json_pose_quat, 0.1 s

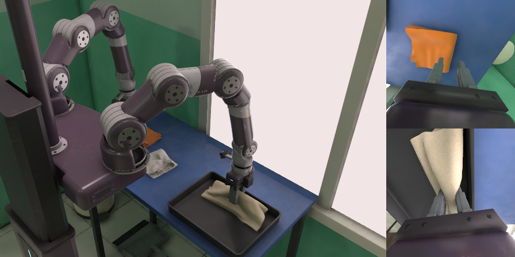R 398 -336 40, -6 0 -100, 100 1 -6, 26. L 426 262 67, 1 -6 -100, -10 99 -6, 35. Base. Camera -444 -913 1041, 60 56 -58, 69 -72 1
{"right": {"position": [0.398, -0.336, 0.040], "rotation": [0.022, -0.705, -0.709, 0.022], "gripper": 0.026}, "left": {"position": [0.426, 0.262, 0.067], "rotation": [0.002, -0.049, 0.998, -0.032], "gripper": 0.035}, "base": [0.000, 0.000, 0.000]}

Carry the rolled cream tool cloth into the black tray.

{"right": {"position": [0.398, -0.336, 0.039], "gripper": 0.031}}
